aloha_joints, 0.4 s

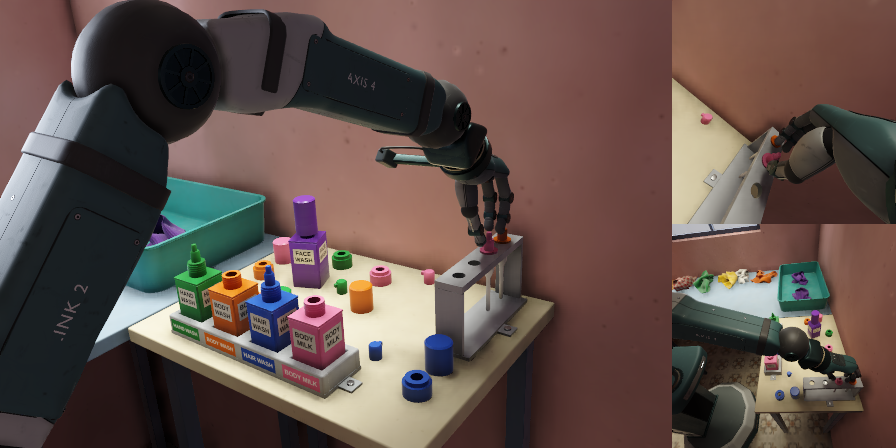R joints 4 31 80 24 -3, 753 -33 939, 14 -4 -99, 99 -2 14, 24, tips 15 27 124, 24 67 125, 6 66 125. Torso joints 469. Base. Camera 7 -395 1269, 71 61 -35, 63 -78 -7
[0.066, 0.546, 1.396, 0.412, -0.056, 0.25, 0.015, 0.027, 0.124, 0.024, 0.067, 0.125, 0.006, 0.066, 0.125, 0.469, 0.000, 0.000, 0.000]

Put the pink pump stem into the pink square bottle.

[0.066, 0.559, 1.419, 0.376, -0.056, 0.14, 0.015, 0.031, 0.124, 0.024, 0.061, 0.125, 0.006, 0.059, 0.125, 0.469, 0.000, 0.000, 0.000]
